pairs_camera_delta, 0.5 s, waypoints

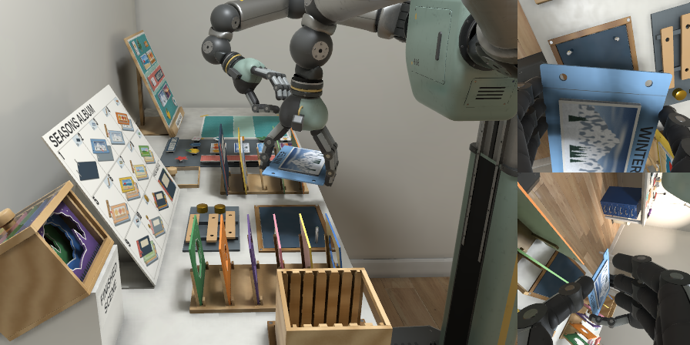R 47 -172 1201, 67 63 -38, 48 -76 -43, 20, tips 0 -19 144, 23 18 147, 0 18 146, -23 18 146. L 76 -10 977, -7 92 39, -96 -18 24, 115, tips 0 67 146, 23 -66 147, 0 -66 147, -23 -66 147. Base. Camera 471, 1 -94 -35

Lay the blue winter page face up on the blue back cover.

R: position x=+18 y=+7 z=+22 rotation rx=+11.8 ry=-21.1 rz=+19.0 thumb thumb_x=+0 thumb_y=+0 thumb_z=+0 index index_x=+0 index_y=-1 index_z=+0 middle middle_x=+0 middle_y=+0 middle_z=+0 ring ring_x=+0 ring_y=+0 ring_z=+0 | L: position x=-4 y=+74 z=+26 rotation rx=-2.0 ry=-16.1 rz=-10.6 grip=-15 thumb thumb_x=+0 thumb_y=-12 thumb_z=+3 index index_x=+0 index_y=+6 index_z=+1 middle middle_x=+0 middle_y=+7 middle_z=+2 ring ring_x=+0 ring_y=+7 ring_z=+1 | base forward=+0 left=+0 turn_left=+0.0
